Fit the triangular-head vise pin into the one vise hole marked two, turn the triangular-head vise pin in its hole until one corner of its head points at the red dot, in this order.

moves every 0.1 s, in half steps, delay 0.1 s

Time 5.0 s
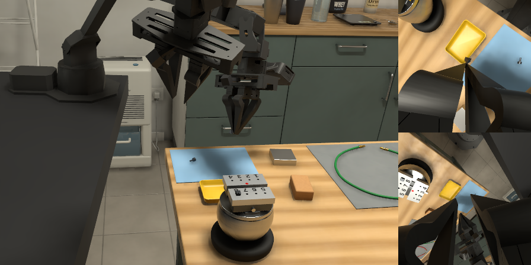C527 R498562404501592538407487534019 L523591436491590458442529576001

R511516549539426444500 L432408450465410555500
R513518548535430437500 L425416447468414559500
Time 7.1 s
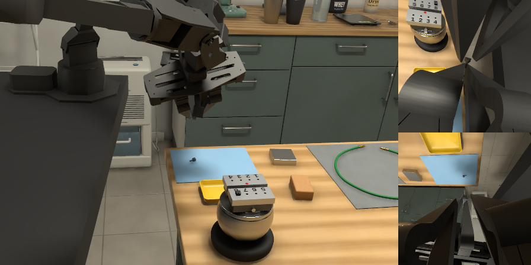C527 R503576422504581558407524473019 L503581423488576436402499518001

R499494504
R499492504502500502500
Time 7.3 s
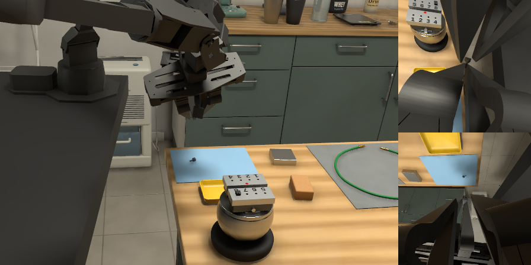C527 R502576422504581558407524473019 L503581423488576436402499518001

hold
hold
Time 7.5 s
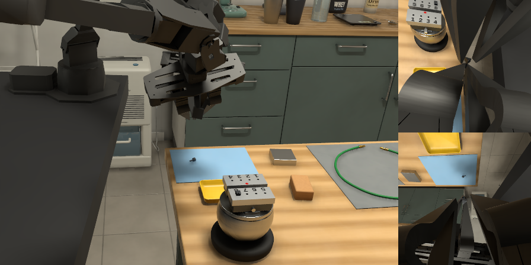C527 R502577422504581558407523473019 L503581423488576436402499518001

R501490504502500500481
hold
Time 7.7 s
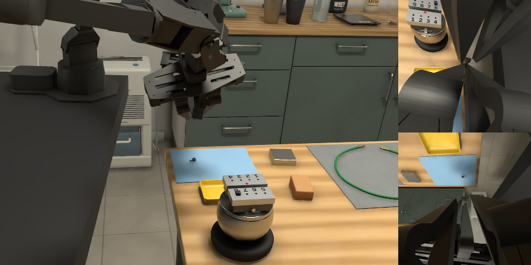C527 R502577422503582558407523473010 L503581423488576436402499518001

hold
hold
